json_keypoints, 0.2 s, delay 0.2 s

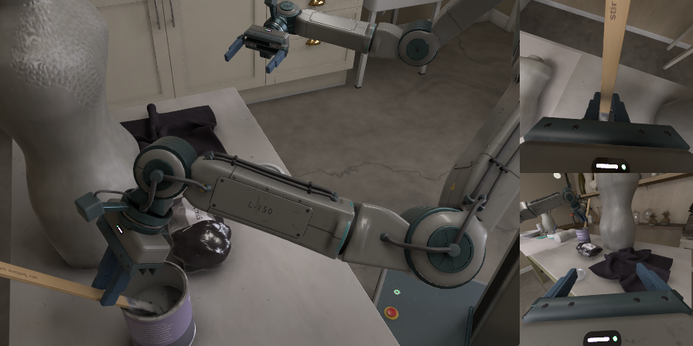R 707 37 171, 9 98 -18, 100 -9 0, 110. L 601 743 186, 29 51 -81, 87 -50 0, 21. Camera 247 1005 756, 30 -68 -67, -91 -41 1
{"right": {"points": [696.6, -80.2, 192.0, 642.5, 43.3, 170.5, 771.9, 31.6, 170.8]}, "left": {"points": [566.2, 681.8, 283.2, 618.7, 732.3, 185.6, 582.9, 752.8, 185.7]}}

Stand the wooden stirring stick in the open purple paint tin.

{"right": {"points": [696.8, -80.1, 191.9, 642.7, 43.4, 170.4, 772.1, 31.7, 170.7]}, "left": {"points": [566.4, 681.3, 281.7, 632.1, 724.8, 184.7, 571.3, 759.8, 184.5]}}
